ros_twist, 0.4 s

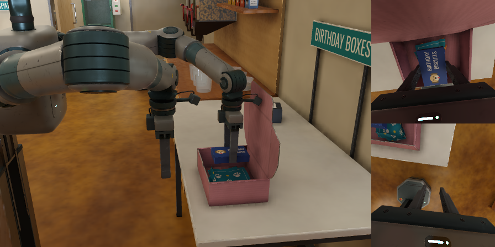R 453 -260 997, 0 0 -100, 0 -100 0, 44. L 685 -27 919, 0 1 -100, 1 -100 -1, 78. Base. Camera 431 -1154 1474, 8 93 -36, 100 -9 -1

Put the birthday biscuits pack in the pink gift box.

right_twist: {linear: {x: 0.000, y: 0.002, z: 0.000}, angular: {x: 0.00, y: 0.00, z: 0.00}}
right_gripper: {position: 0.044}
left_twist: {linear: {x: 0.002, y: -0.001, z: -0.151}, angular: {x: 0.00, y: 0.00, z: 0.00}}
left_gripper: {position: 0.077}
cmd_vel: {linear: {x: 0.000, y: 0.000}, angular: {z: 0.000}}
